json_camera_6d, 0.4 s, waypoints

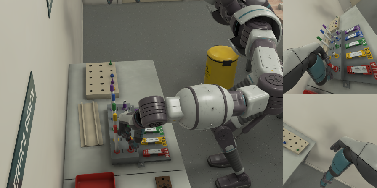R -90 -474 1981, -1 82 57, -99 5 -10, 119, tips 21 -14 152, 30 130 154, 6 130 155. L -47 176 1412, -15 83 53, 57 51 -64, 0, tips 22 -42 132, 27 -70 135, 9 -56 79. Camera 1014, 1 -82 -57
{"right": {"position": [-0.090, -0.474, 1.981], "rotation": [0.111, 0.563, -0.819, -0.994, 0.054, -0.098], "gripper": 0.119, "thumb": [0.021, -0.014, 0.152], "index": [0.030, 0.130, 0.154], "middle": [0.006, 0.130, 0.155]}, "left": {"position": [-0.047, 0.176, 1.412], "rotation": [0.806, -0.204, 0.555, 0.572, 0.511, -0.642], "gripper": 0.000, "thumb": [0.022, -0.042, 0.132], "index": [0.027, -0.070, 0.135], "middle": [0.009, -0.056, 0.079]}}

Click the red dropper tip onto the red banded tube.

{"right": {"position": [-0.090, -0.474, 1.981], "rotation": [0.112, 0.563, -0.819, -0.994, 0.054, -0.098], "gripper": 0.119, "thumb": [0.021, -0.014, 0.152], "index": [0.030, 0.130, 0.154], "middle": [0.006, 0.130, 0.155]}, "left": {"position": [-0.047, 0.176, 1.412], "rotation": [0.806, -0.204, 0.556, 0.572, 0.511, -0.642], "gripper": 0.003, "thumb": [0.022, -0.040, 0.132], "index": [0.027, -0.071, 0.134], "middle": [0.009, -0.056, 0.079]}}
